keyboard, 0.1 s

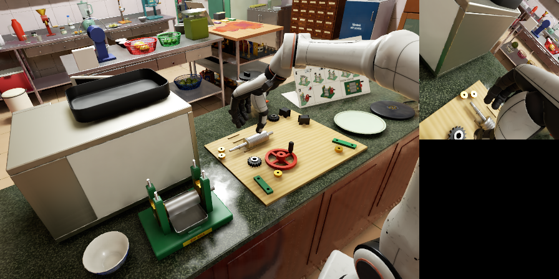R 96 457 744, 2 100 1, -76 1 65, 55, tips 21 29 177, 30 105 178, 6 105 178, -18 105 173, -39 108 155. Base. Camera 626, -5 56 83, 100 9 0

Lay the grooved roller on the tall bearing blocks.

> d8 f12 w24 e5
